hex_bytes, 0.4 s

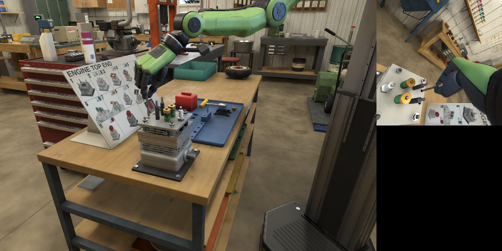R -118 197 645, -31 93 17, -64 -8 -76, 0, tips 15 39 124, 16 55 125, 7 44 66, -10 41 58. Base. Camera 1240, 0 42 91, 100 1 0

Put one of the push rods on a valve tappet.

8037F180D75B7A0831FF88008008008008008008008017F48008087F4800800800
